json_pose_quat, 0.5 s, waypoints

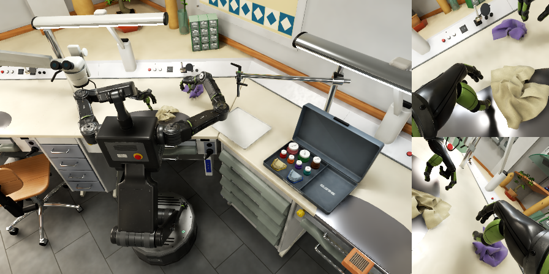R 590 -197 121, 17 30 -94, 45 82 35, 28, tips 15 25 124, 24 68 125, 6 68 125, -10 40 66, -21 39 60. L 495 25 61, -1 -26 -97, -100 4 0, 57, tips 15 -11 124, 24 -83 125, 6 -83 125, -10 -40 66, -22 -39 60. Base. Camera -938 -536 1235, 69 10 -71, 8 -99 -6
{"right": {"position": [0.590, -0.197, 0.121], "rotation": [0.044, 0.242, 0.954, 0.170], "gripper": 0.028, "thumb": [0.015, 0.025, 0.124], "index": [0.024, 0.068, 0.125], "middle": [0.006, 0.068, 0.125], "ring": [-0.010, 0.040, 0.066], "little": [-0.021, 0.039, 0.060]}, "left": {"position": [0.495, 0.025, 0.061], "rotation": [0.095, 0.689, -0.713, 0.090], "gripper": 0.057, "thumb": [0.015, -0.011, 0.124], "index": [0.024, -0.083, 0.125], "middle": [0.006, -0.083, 0.125], "ring": [-0.010, -0.040, 0.066], "little": [-0.022, -0.039, 0.060]}, "base": [0.000, 0.000, 0.000]}

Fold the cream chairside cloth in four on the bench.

{"right": {"position": [0.590, -0.196, 0.121], "thumb": [0.015, 0.026, 0.124], "middle": [0.006, 0.068, 0.126], "little": [-0.021, 0.039, 0.059]}, "left": {"position": [0.508, 0.014, 0.059], "rotation": [0.076, 0.694, -0.712, 0.075], "gripper": 0.044, "thumb": [0.015, -0.020, 0.124], "index": [0.024, -0.078, 0.125], "middle": [0.006, -0.078, 0.125], "ring": [-0.009, -0.040, 0.066], "little": [-0.022, -0.039, 0.059]}}
